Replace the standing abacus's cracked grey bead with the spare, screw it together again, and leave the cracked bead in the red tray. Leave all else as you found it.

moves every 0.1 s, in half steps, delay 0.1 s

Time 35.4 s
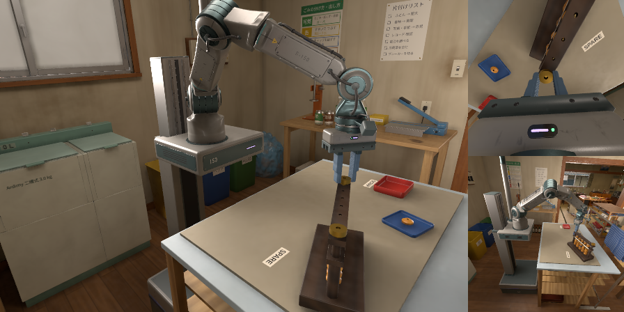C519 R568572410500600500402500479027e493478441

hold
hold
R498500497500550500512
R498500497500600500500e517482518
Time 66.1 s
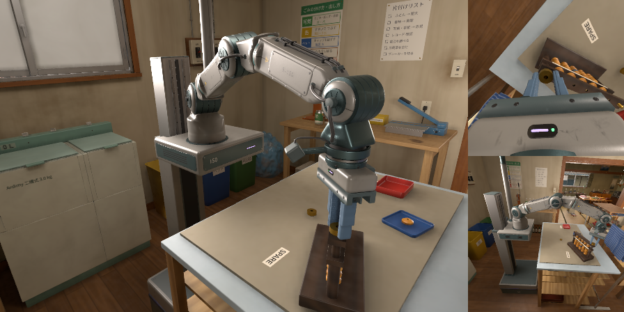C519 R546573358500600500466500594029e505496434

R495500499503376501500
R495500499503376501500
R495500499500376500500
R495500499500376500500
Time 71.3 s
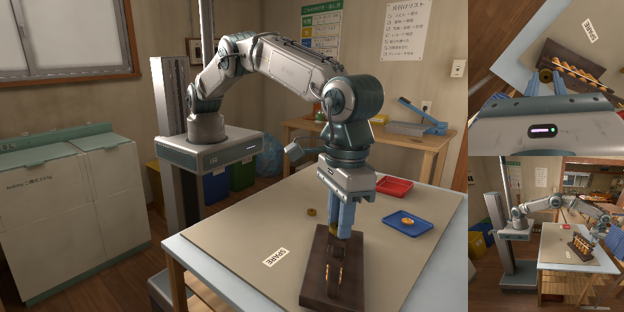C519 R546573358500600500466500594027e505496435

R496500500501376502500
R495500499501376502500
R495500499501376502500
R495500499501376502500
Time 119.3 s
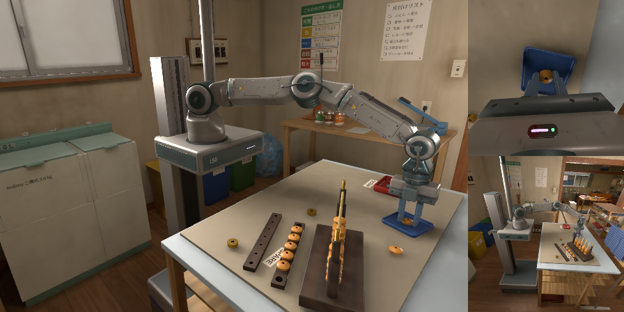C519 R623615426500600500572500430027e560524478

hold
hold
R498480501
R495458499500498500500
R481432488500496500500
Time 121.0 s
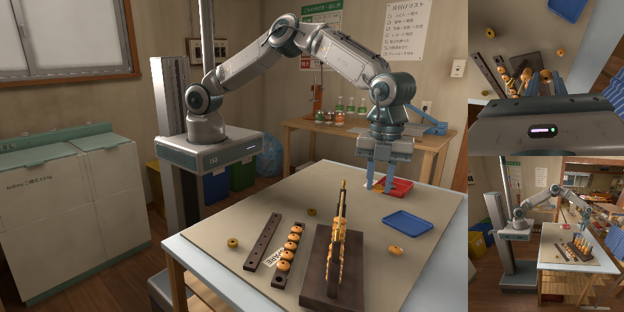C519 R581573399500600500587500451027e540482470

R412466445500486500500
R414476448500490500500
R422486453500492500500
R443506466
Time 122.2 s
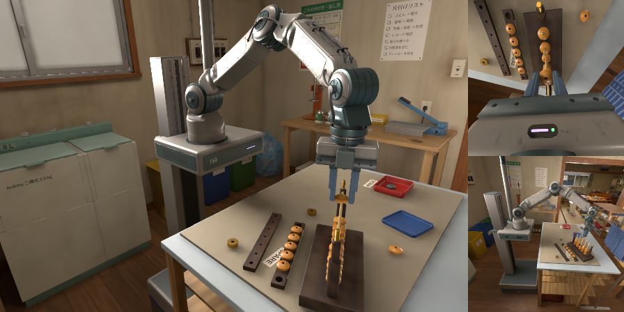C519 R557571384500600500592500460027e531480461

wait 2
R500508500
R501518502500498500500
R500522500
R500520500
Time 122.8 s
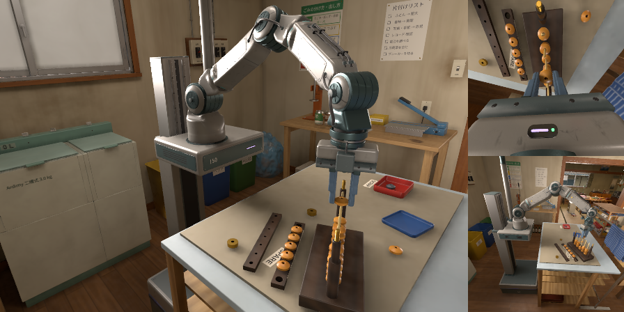C519 R557574384500600500592500461027e531481460

R500522500
R500526500
R500542500
R500556500
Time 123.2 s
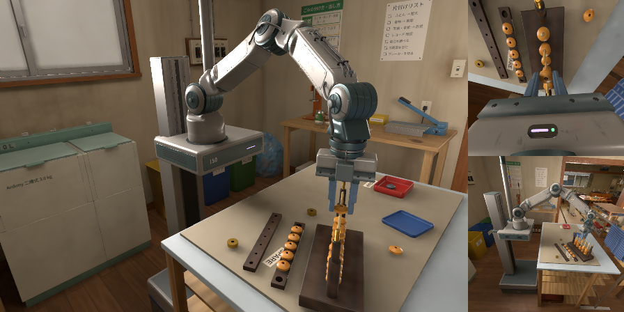C519 R557580384500600500592500461027e532483459

R500566500
R500566500499500498500
R500554500
R500536500
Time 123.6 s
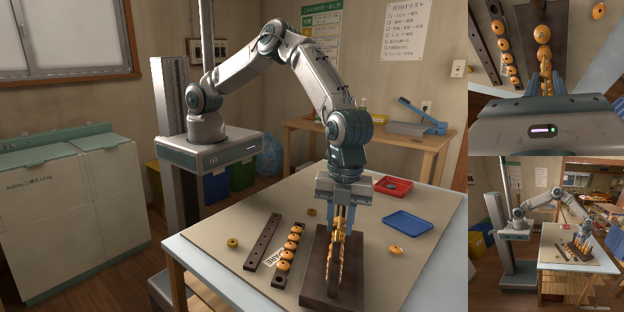C519 R557594384500600500592499461027e534490456

R500518500
hold
hold
hold
R500498500502500499511
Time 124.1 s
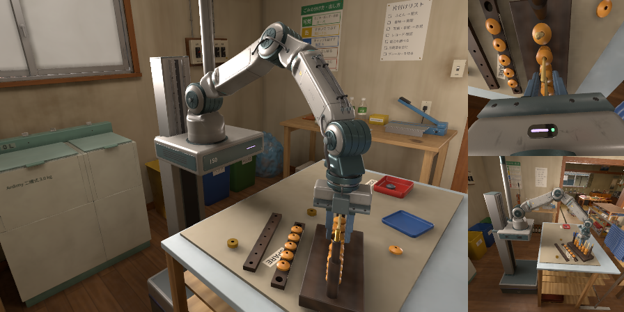C519 R557596384501600500592499461027e534491455

hold
R500500500500500500500
hold
R501488502
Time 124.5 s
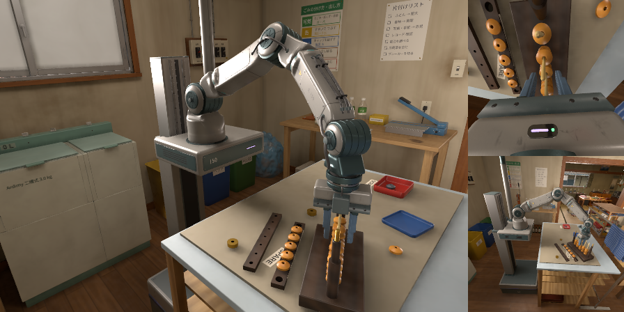C519 R557596384501600500592499461038e534491455

R500466500
R500438500
R498414501
R500406500
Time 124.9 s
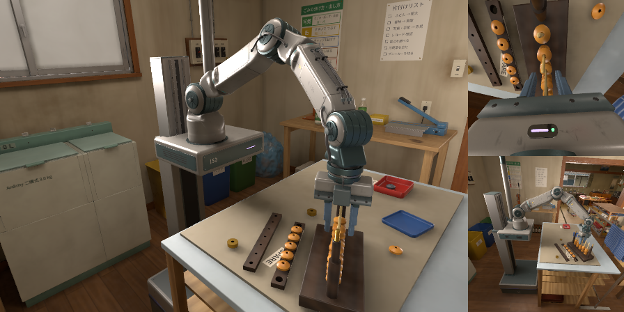C519 R557587384501600500592499461038e532485458

R503414501
R526436508501500502508
R563458517
R593484524
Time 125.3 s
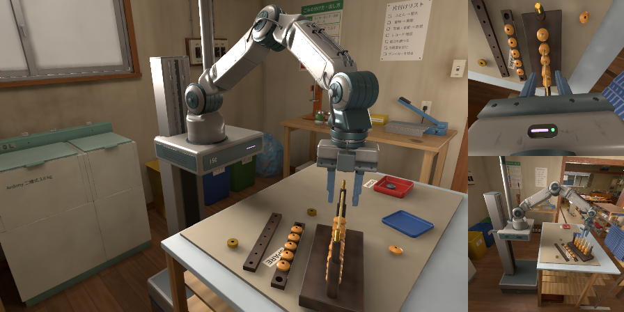C519 R560571385501600500592500461046e532480462

R605508529
R603532530
R598550529
R589568525e546572503
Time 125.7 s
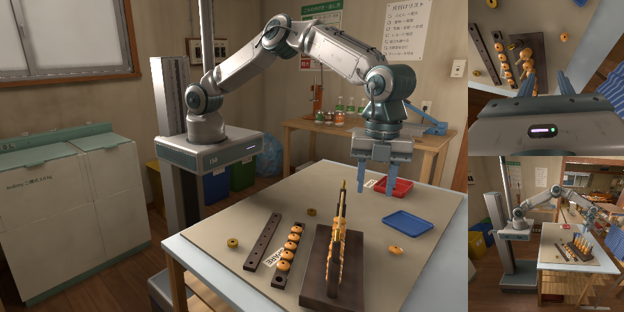C519 R582573391500600501592500461046e541490463

R575582521499502498500
R558594517
R544602512
R529596506500500500500
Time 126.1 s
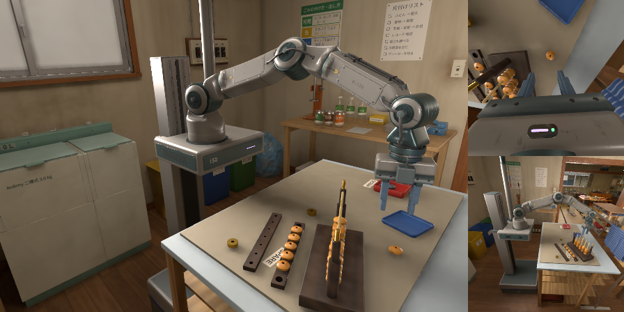C519 R596591396500600500592500460046e548506463

R514582504
R504558500
R500534500
R500518500
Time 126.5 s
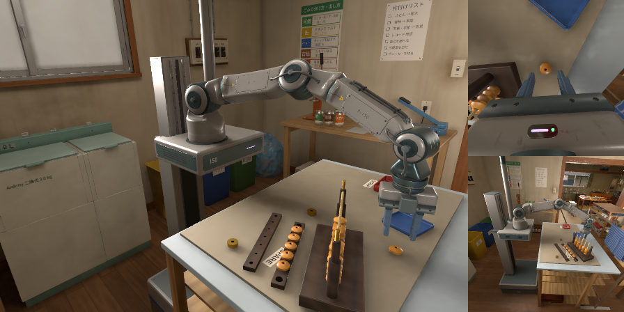C519 R599607396500600500592500460046e549516461

hold
R500502500
hold
hold
hold
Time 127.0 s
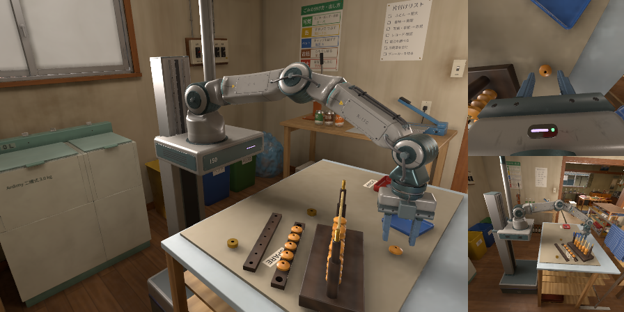C519 R599608396500600500592500460046e549517461

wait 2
R497516499
R497532499
R497538499
R500528500498500501500
R498518501
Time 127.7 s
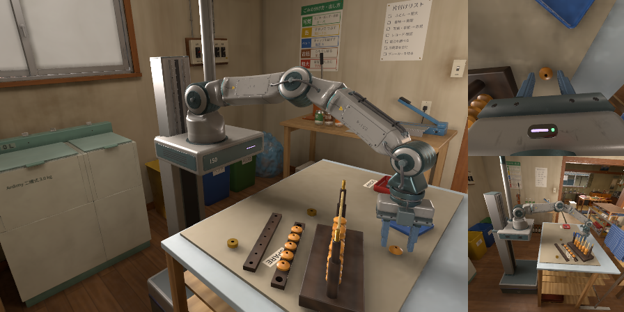C519 R599614396500600500592500460046e549521460

R498510501
hold
hold
R500500500500500500465
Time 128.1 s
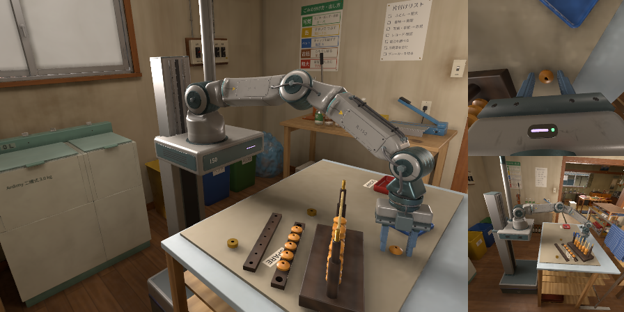C519 R599616396500600500592500460046e549522460

hold
hold
hold
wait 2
R500480500
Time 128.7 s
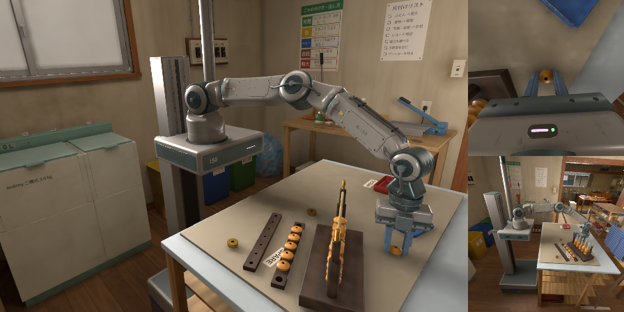C519 R599616396500600500592500460029e549522460

R499458498
R495426499
R486408496
R475396494
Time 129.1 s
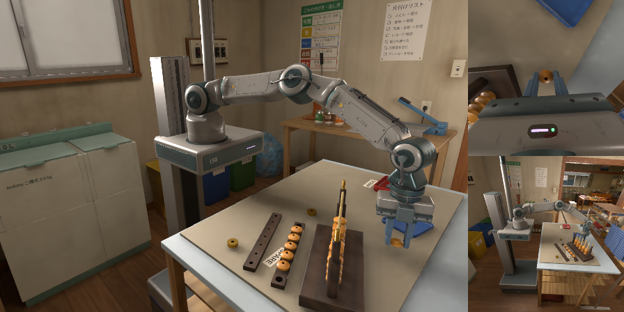C519 R598605396500600499592500460029e548511462

R463400492
R451406487
R439414482
R428422480e469434506
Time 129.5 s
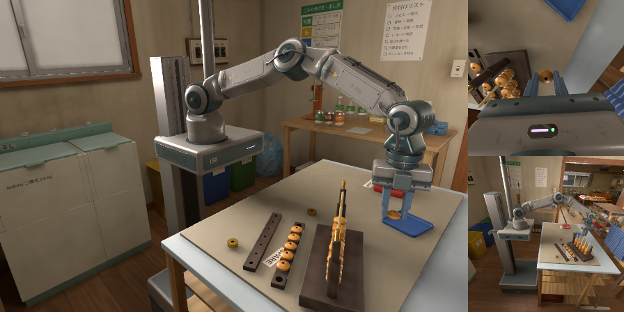C519 R591587394500600499592500460029e545499463

R420432477e467440503
R411442475e462444499
R408454473e459450494
R409468474502500499500e463460492
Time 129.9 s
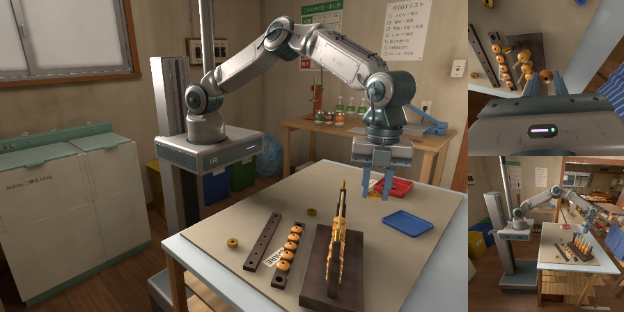C519 R572571389500600499592500460029e535482464

R420482477e466472490
R442498483
R467512491
R489518497
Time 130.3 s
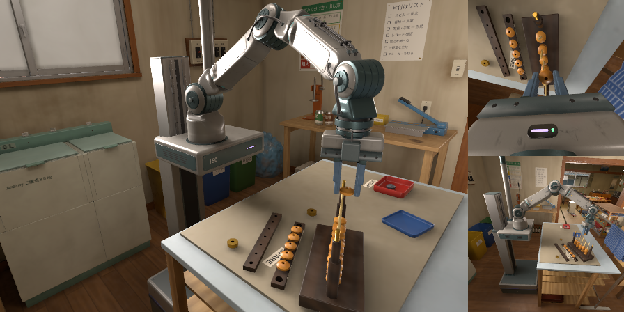C519 R557568384501600500592500460029e530479462

R497516499
R500510500
hold
hold
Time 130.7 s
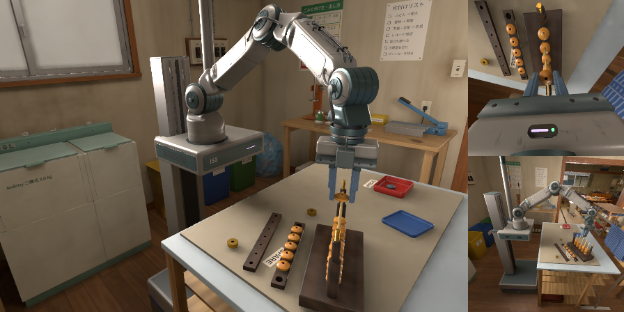C519 R557571384500600500592500460029e530479461

hold
R500500500
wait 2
R500508500
R500518500
R500522500
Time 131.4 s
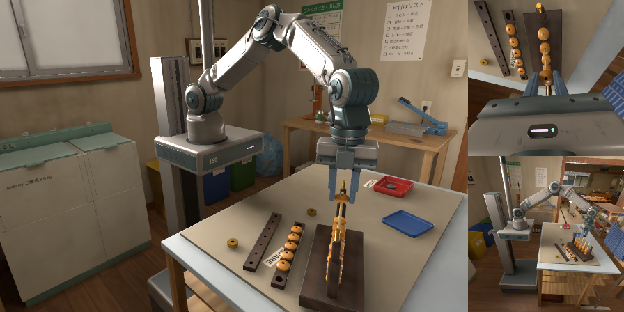C519 R557573384500600500592500460029e531480461

R499520498
R499520498
R500526500
R500542500
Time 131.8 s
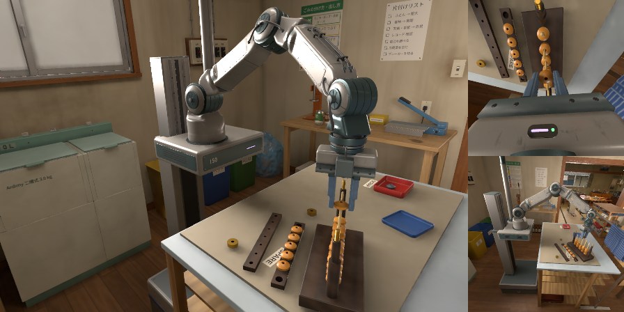C519 R557576384500600500592500460029e531482460

R500556500
R500566500
R500566500
R500554500
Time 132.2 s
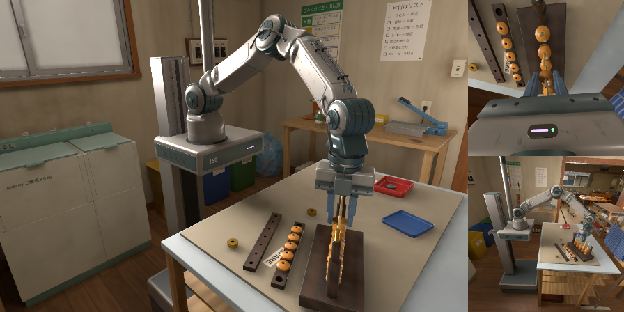C519 R557589384500600500592500460029e533488456

R500536500
R501518502
hold
hold
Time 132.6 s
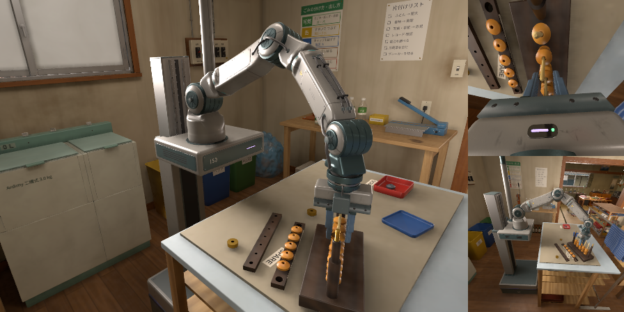C519 R557596384500600500592500460029e534491455

hold
R500500500500498500510
R500500500500498500509
R500500500500500500500
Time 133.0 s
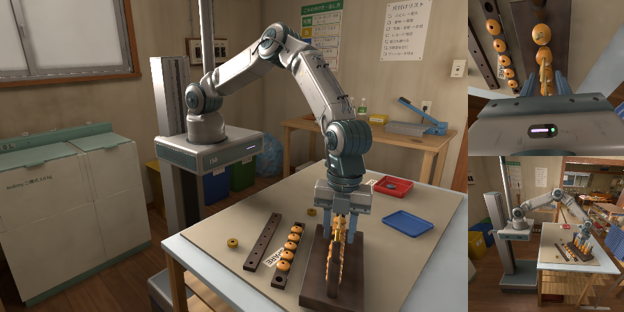C519 R557596384500600500592500461038e534491455

hold
R500488500
R500470500
R498446501
R498424501
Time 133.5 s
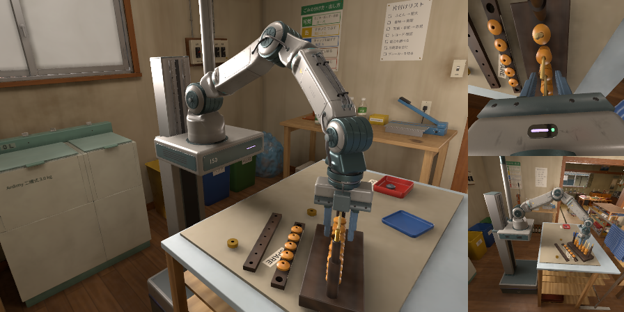C519 R557592384500600500592500461038e533488457

R497414499
R499418498
R493436511500500500508
R481454532
